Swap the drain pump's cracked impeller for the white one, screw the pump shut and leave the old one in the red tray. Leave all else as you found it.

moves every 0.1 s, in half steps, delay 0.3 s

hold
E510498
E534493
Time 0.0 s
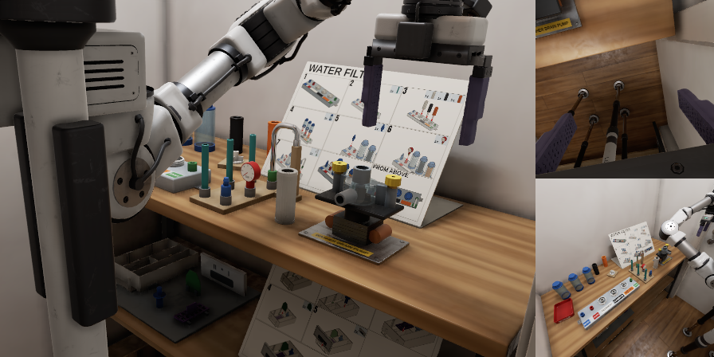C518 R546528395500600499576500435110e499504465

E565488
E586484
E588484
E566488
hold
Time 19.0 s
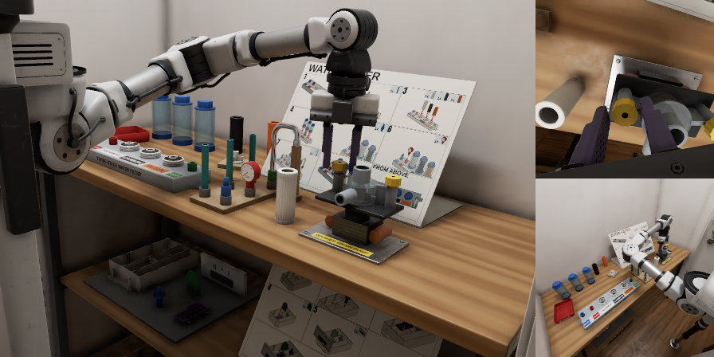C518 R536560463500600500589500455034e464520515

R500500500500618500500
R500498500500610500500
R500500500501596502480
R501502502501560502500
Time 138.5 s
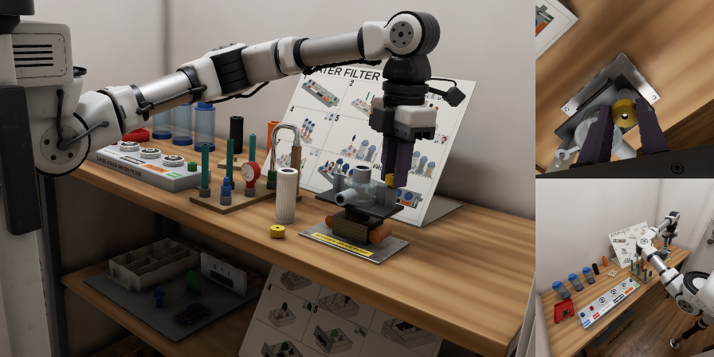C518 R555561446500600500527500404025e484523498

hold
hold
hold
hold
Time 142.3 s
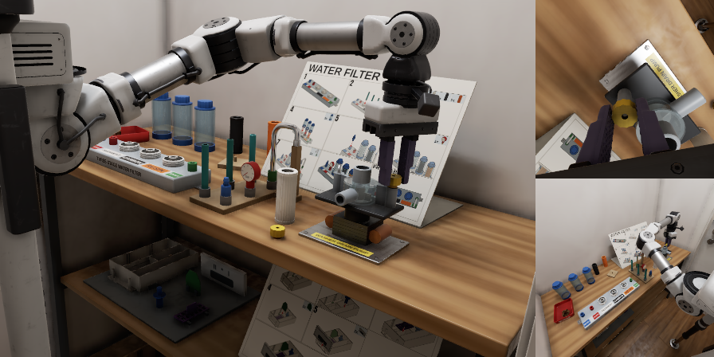C518 R555561446500600500408500462024e480511496

hold
R500500500500528500500
R500500500500560500500
R500500500500588500500
R500500500500606500500
R500500500500616500500
R500500500500618500500
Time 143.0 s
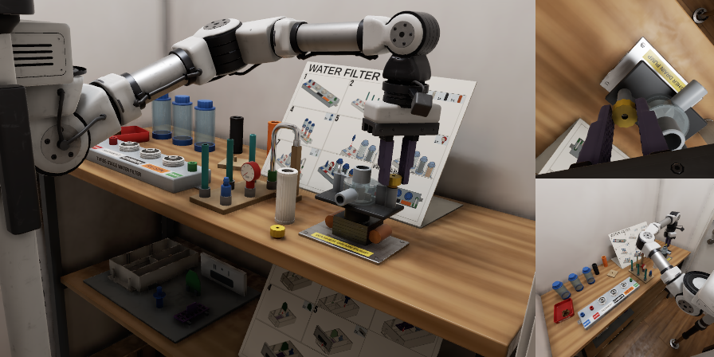C518 R555561446500600500402500480024e480512497

R500500500500618500500
R500500500500620500500
R500500500500620500500
R500500500500618500500
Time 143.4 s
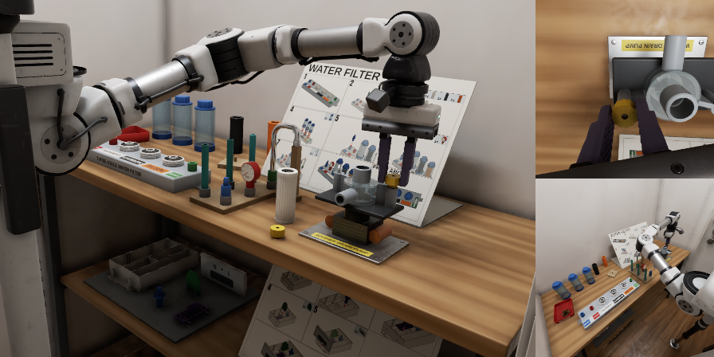C518 R555561446500600500416500555024e482516498

R502500499500618500500
R502500499500618500500
R502500499500618500500e502500499
R502500499500620500500
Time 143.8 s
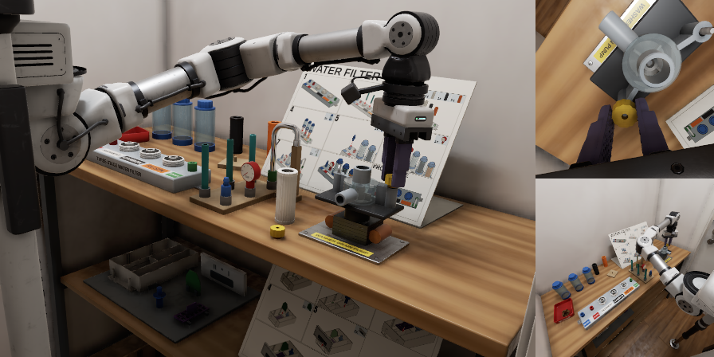C518 R555561446500600500484500599024e483520498

R502500499502620499500
R502500499502618499500
R502500499500618500500e496488498
R502500499500618500500
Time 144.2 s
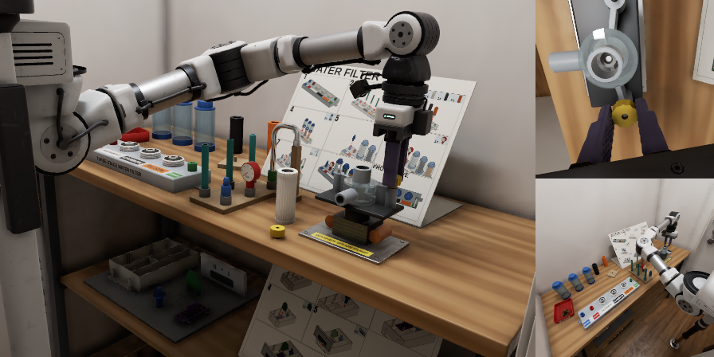C518 R555561446500600500571500571024e484522498

R502500499500620500500
R502500499500620500500
R502500499500618500500e499494498
R500500500500618500500e494484499
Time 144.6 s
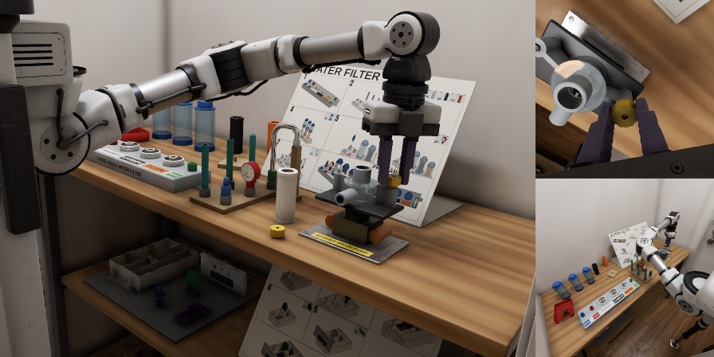C518 R555561446500600500600500496024e484522498

R500500500500618500500
R500500500500618500500
R499500498500610500500
R500500500500596500510
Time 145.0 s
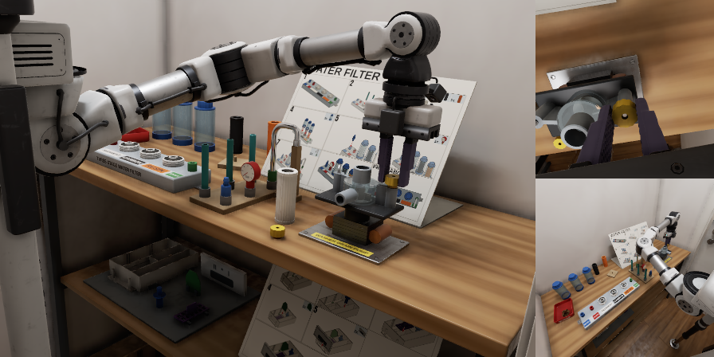C518 R555561446500600500564500423024e483522498

R500500500500560500500
R500500500500526500500
hold
hold
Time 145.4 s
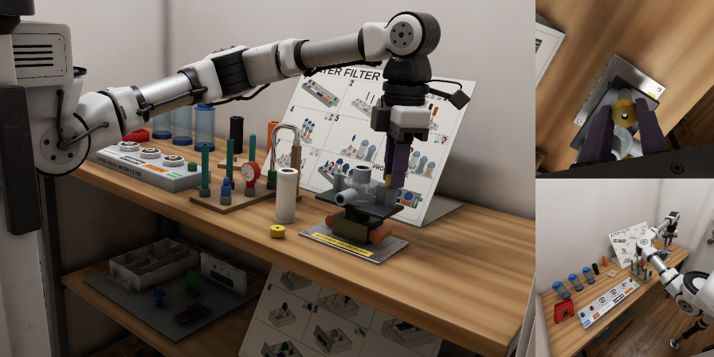C518 R556561446500600500497500400024e484524498

hold
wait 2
R500500500500472500500e490470500
R500500500500442500500
R500498500500412500500
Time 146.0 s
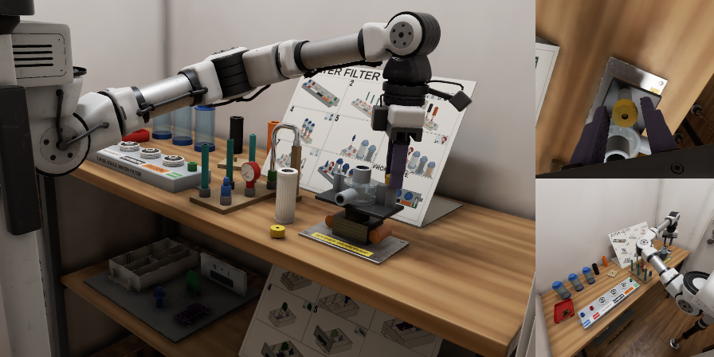C518 R555561446500600500492500400034e484524498

R499500498500394500500
R500500500500384500500
R500500500500382500500
R500500500499380498500e494486499
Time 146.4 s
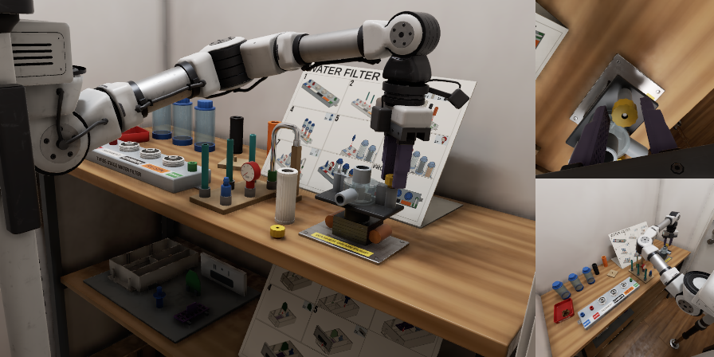C518 R555561446500600500536500407034e482518498

R500500500500380500500
R500500500500382500500
R500500500500382500500
R500500500500382500500
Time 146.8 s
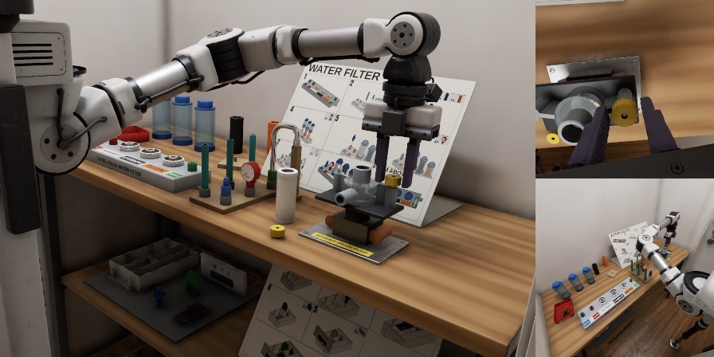C518 R555561446500600500593500464034e481515497

R500500500500382500500e496488498
R500500500500382500500e501506502
R500500500500382500500e502510503
R500500500500380500500
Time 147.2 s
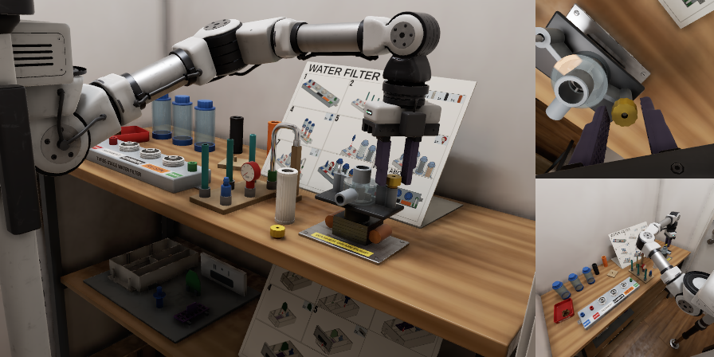C518 R555561446500600500589500545034e480511496

R500498500502380499500e500498500
R500500500502382499500e501504502
R500502500500382500500
R500500500500382500500e500502500
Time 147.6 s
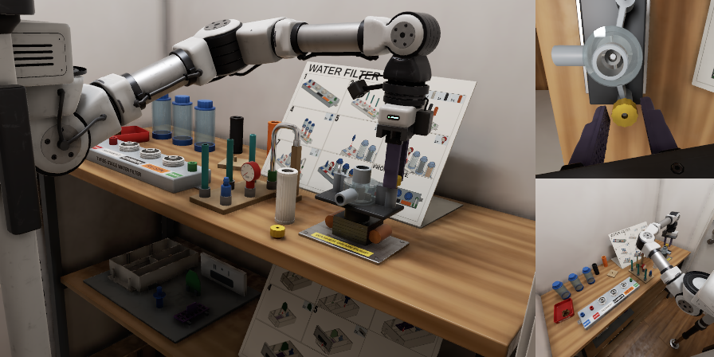C518 R555561446500600500526500596034e480511496

R500498500500382500500
R500500500500382500500e497494500
R501500502500380500500e501502502
R500500500500382500500e501506502
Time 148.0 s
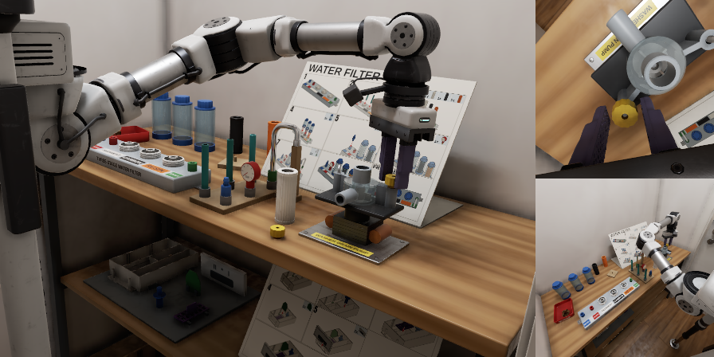C518 R555561446500600500456500590034e480511496

R500502500500384500500e500502500
R500500500502390499500e501504502
R499500498500404500480
R500500500500440500500
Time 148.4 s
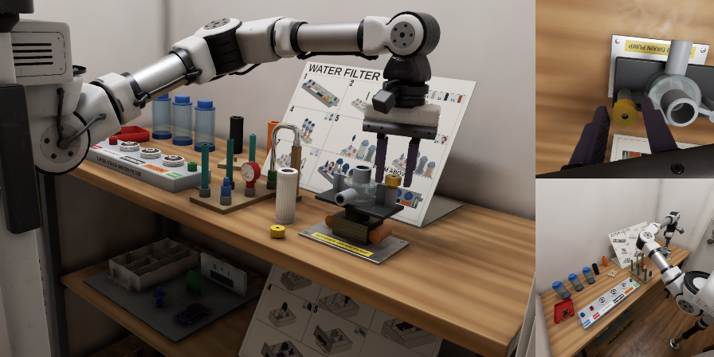C518 R555561446500600500404500527034e480512497

R501500502500474500500
hold
hold
R500500500
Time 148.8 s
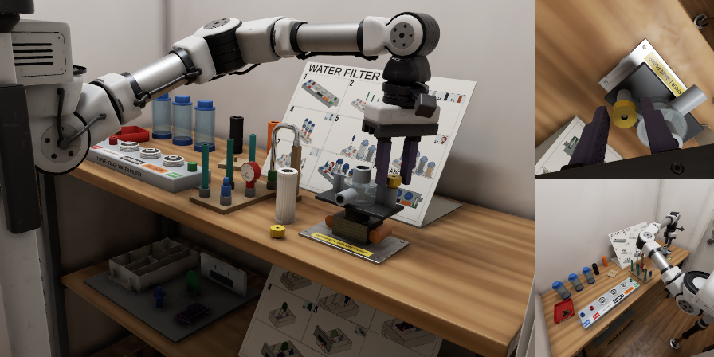C518 R555561446500600500407500463034e480511496

hold
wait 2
R500500500500528500500
R500500500500558500500
R500500500500588500500
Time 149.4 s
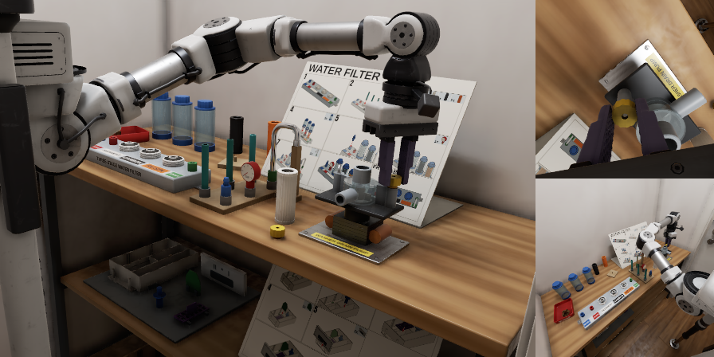C518 R555561446500600500408500462024e480511496

R500500500500606500500
R500500500500616500500
R500500500500618500500e508528504
R500500500500620500500
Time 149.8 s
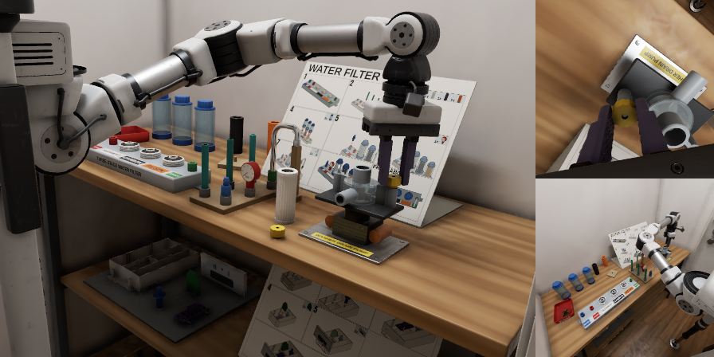C518 R555561446500600500400500506024e481514497

R500500500500620500500
R500500500500618500500
R500500500500618500500
R500500500500618500500
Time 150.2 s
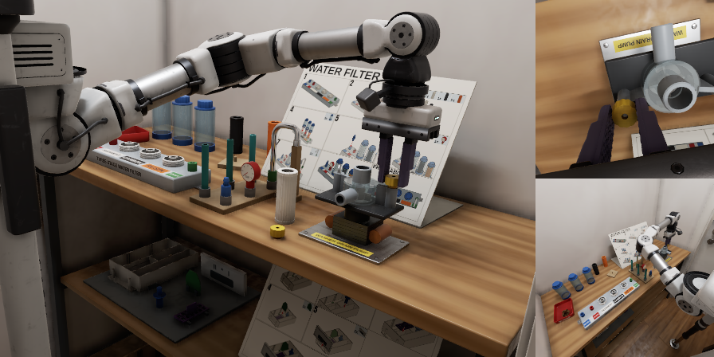C518 R555561446500600500437500578024e482519498

R502500499500620500500
R502500499500620500500e499494498
R502500499500618500500
R500500500500618500500
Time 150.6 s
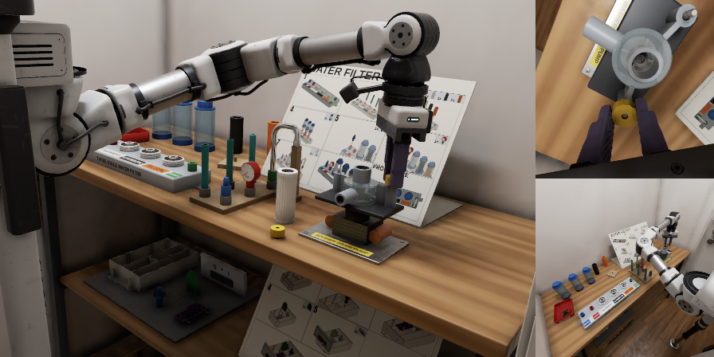C518 R555561446500600500515500599024e483523498

R500500500500618500500
R502500499500620500500e499492498
R502500499500620500500
R502500499500618500500
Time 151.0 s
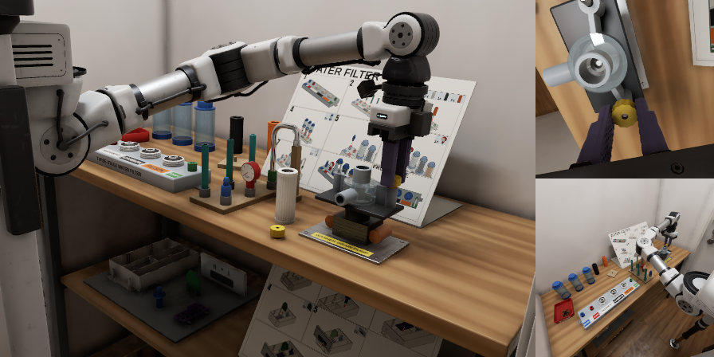C518 R555561446500600500584500555024e484523498

R500500500500618500500
R500500500500618500500e497488500
R500500500500620500500
R500500500500620500500
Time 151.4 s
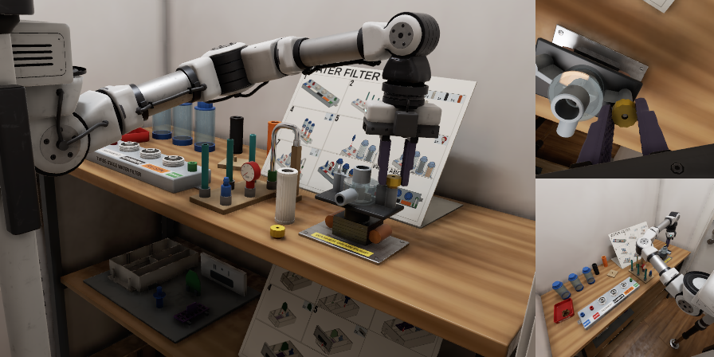C518 R555561446500600500597500475024e484523498

R500500500500620500500
R500500500500612500500e502504499
R499500498502598499500e494484499
R500500500502564499500
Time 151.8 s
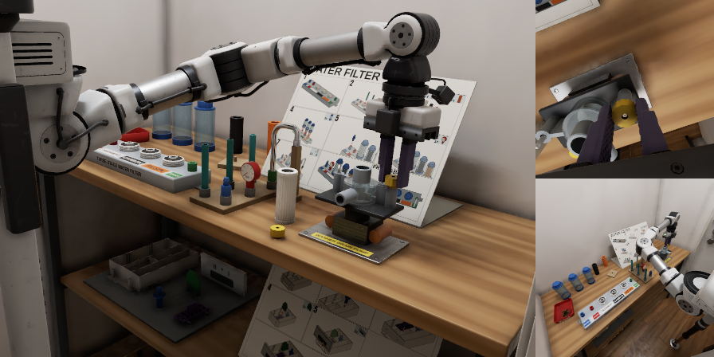C518 R555561446500600500556500417025e484522498

R500500500500530500500
hold
hold
R500500500500504500511
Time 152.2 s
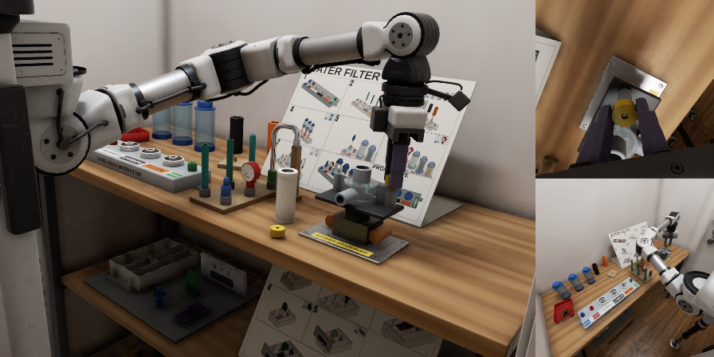C518 R555561446500600500494500400025e483521498

hold
hold
hold
R500498500
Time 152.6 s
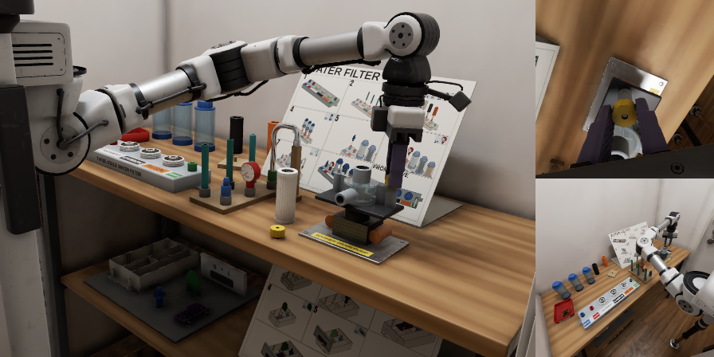C518 R555561446500600500493500400025e483522498

R500486500
R499472498500498500500
R494458499500484500500
R488454501500464500500
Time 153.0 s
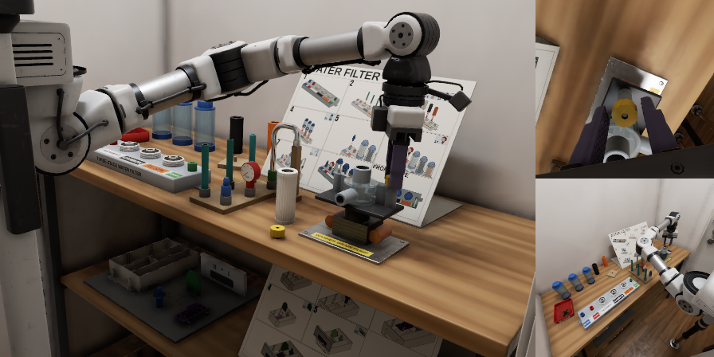C518 R555560446500600500491500400036e483521498

R480466503500438500500e481464504
R472480503500418500500
R468492504500408500500
R468498504500404500500
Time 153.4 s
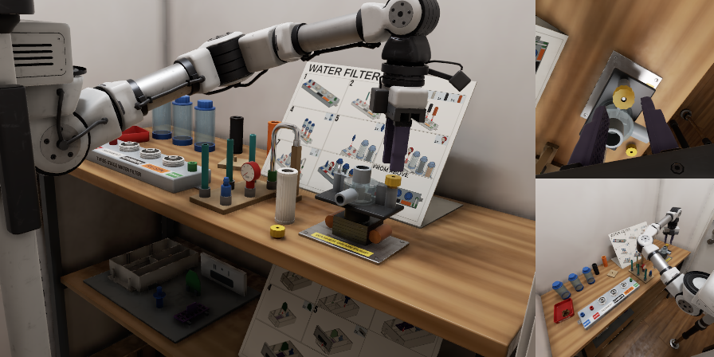C518 R554552446500600500508500400036e482517497

R468500504500404500500
R467500502498404501500
R468500504500404500500e478492517
R470500503500402500500e480498517
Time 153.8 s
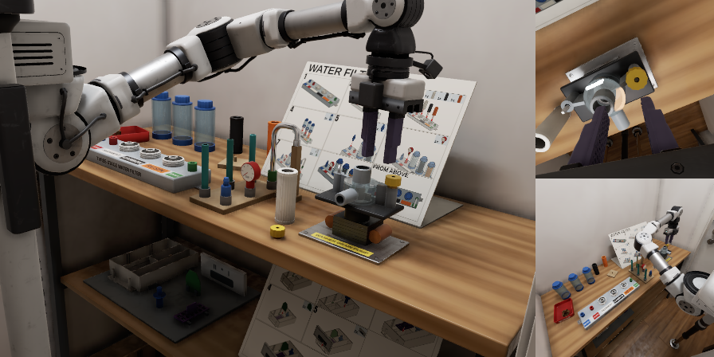C518 R548551447501600500567500426036e477511500

R470502503500402500500e476490515
R468500504500404500500e478498517
R467500502500404500500e479500516
R470500503500404500500e484512519
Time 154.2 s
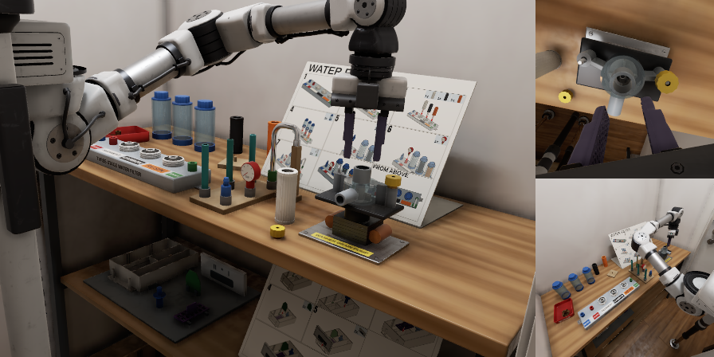C518 R540551448500600500600500493036e470508504

R470500503500404500500e480500517
R468500504500404500500e480502517
R468500504500404500500e478500517
R468502504500404500500e475494514
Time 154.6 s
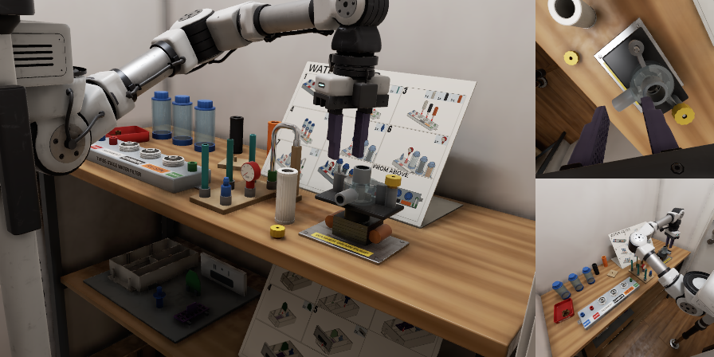C518 R534551448500600500582500557036e467508508

R470500503500402500500e478498514
R468500501500402500500e478498514
R468500501500404500500e482508516
R468500504500404500503e478502514
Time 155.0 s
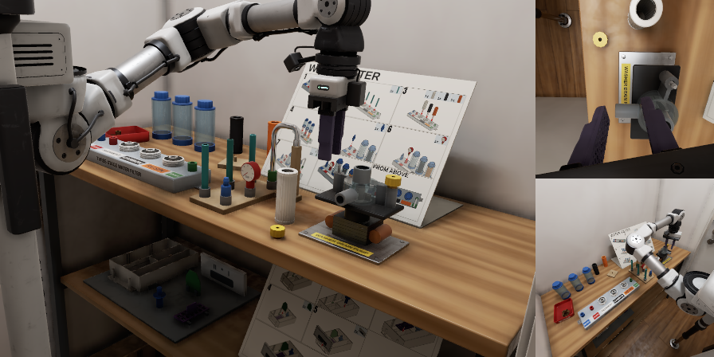C518 R527551449500600500528499596036e462508510

R468500504500404500500e481506514
R468502504500404500500e474492512
R470504503500404500500e478500514
R470508503500404500500e476496511
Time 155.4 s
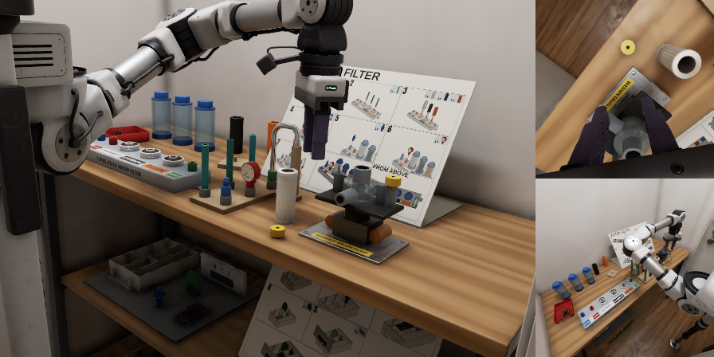C518 R521551450500600500461500592039e458508513

R470516503500406500500e482512516
R471526504500408500500e479510516
R472546503500416500500e479510516
R478564504500430500500e489530518
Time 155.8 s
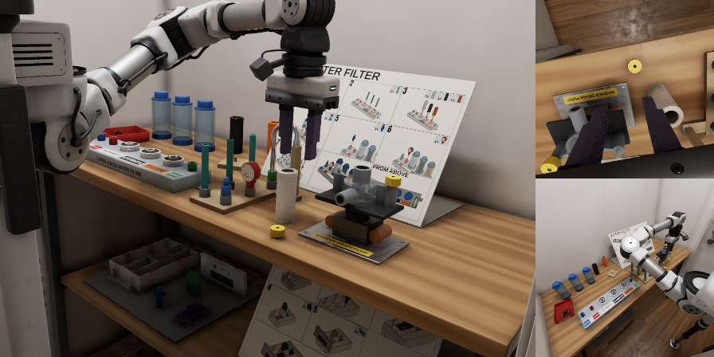C518 R514553450500600500412500548039e453508516

R486582501500456500500e502544519
R496588501500480500500e508548517
R498572501500494500500
R500546500
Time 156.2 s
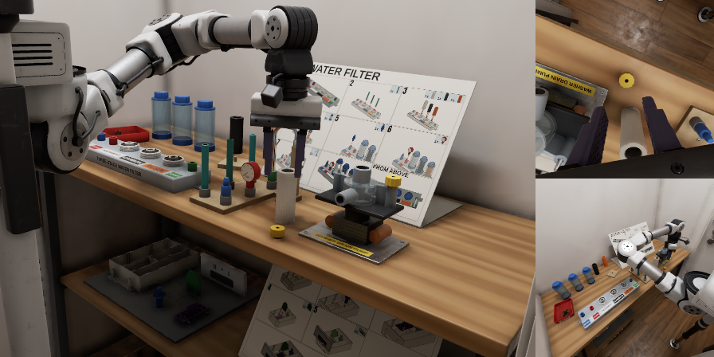C518 R510562451500600500400500504039e450511519

R500522500
hold
hold
hold
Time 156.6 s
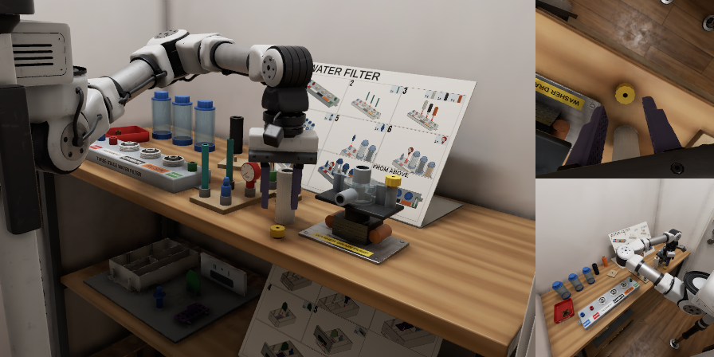C518 R510576451500600500400500499039e452518521

R500512500
R500528500
R500542500
R498548501
R498540501
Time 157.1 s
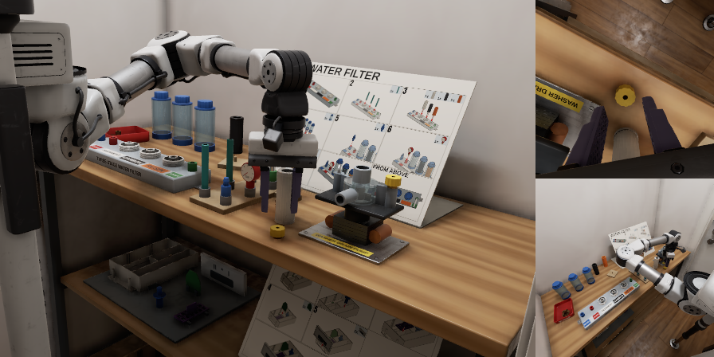C518 R510578451500600500400500499039e452520522

R500530500
R500516500
hold
R501500502
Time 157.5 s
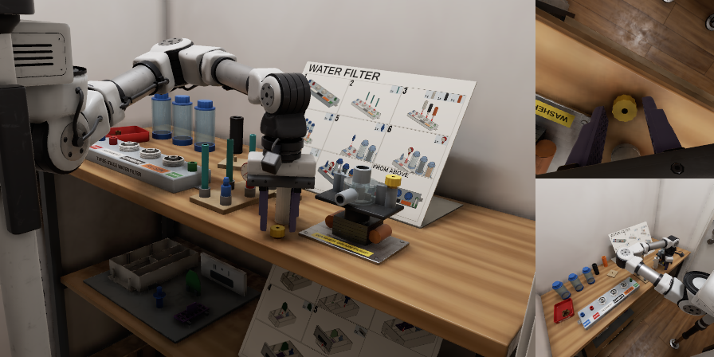C518 R510587451500600500400500499039e453523522

R500500500500500500475
hold
R500502500
hold
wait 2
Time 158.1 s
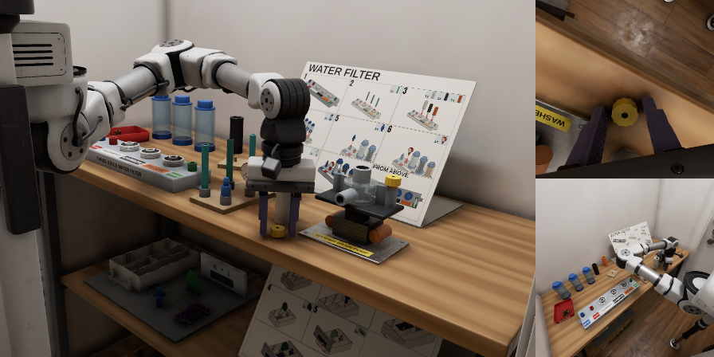C518 R509587451500600500400500499039e453523522

hold
hold
hold
hold
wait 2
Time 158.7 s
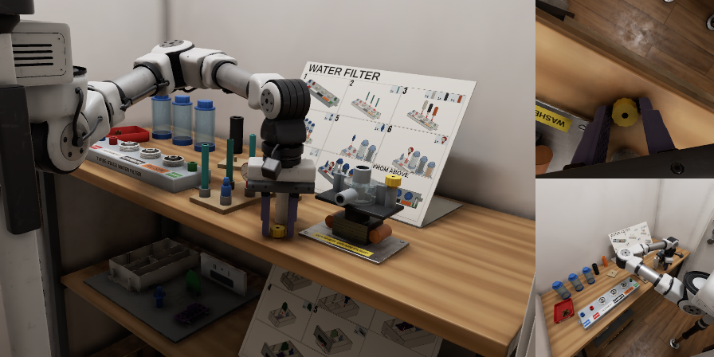C518 R510588451500600500400500499025e453524522

R500488500
R500472500
R500444500
R499422498e494470492
R500402500e494464489
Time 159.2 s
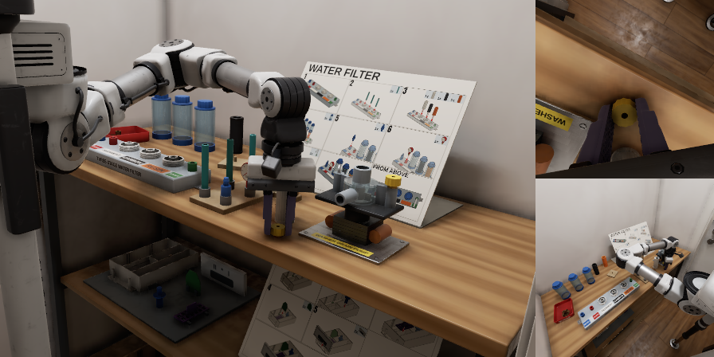C518 R510585451500600500400500499025e452522522

R500394500e493460488
R507394502500496500500
R515402506500492500500
R530422513501484502500
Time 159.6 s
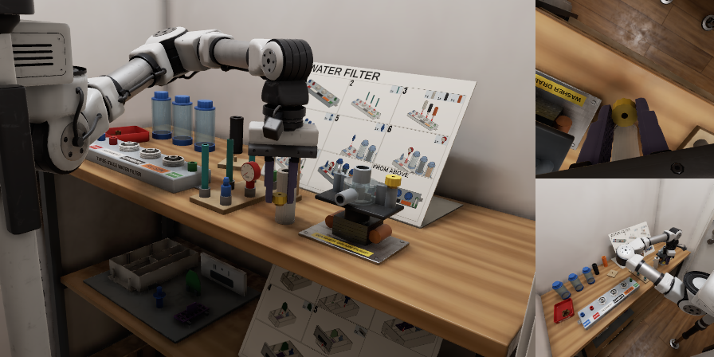C518 R510567451500600500400500499025e451515520

R544448519501478502500
R563474528500468500500
R576490535499460498500e528494481
R583498540499456498500e533498480
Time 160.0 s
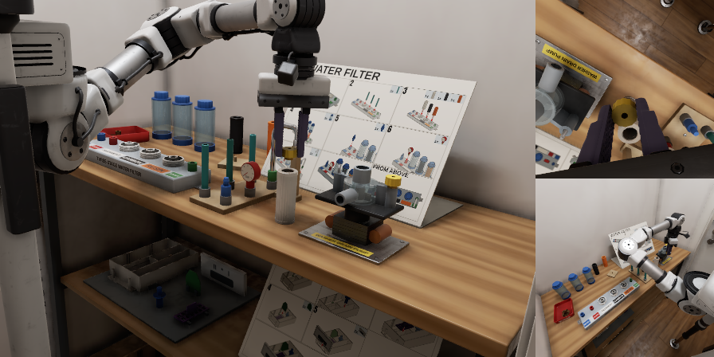C518 R515550454500600500401500489025e451507516

R578502537500460500500e534498479
R558504527502470499500e526498485
R535506516502482499500
R516506508
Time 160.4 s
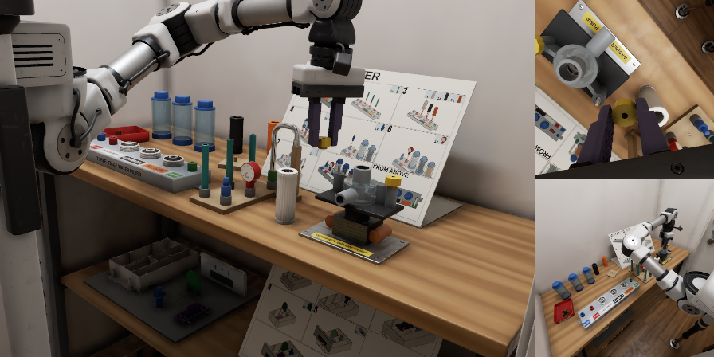C518 R529549460499600499407499464025e456506513

hold
hold
hold
hold
